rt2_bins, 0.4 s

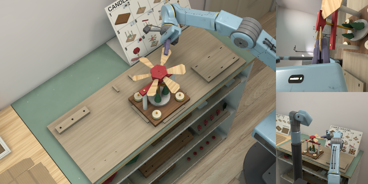R 577 375 224, -63 77 -13, 44 21 -87, 2. Base. Camera -96 1037 1400, 43 -33 -84, -66 -75 -5

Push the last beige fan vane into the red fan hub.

0 126 130 129 128 128 128 255 128 128 128
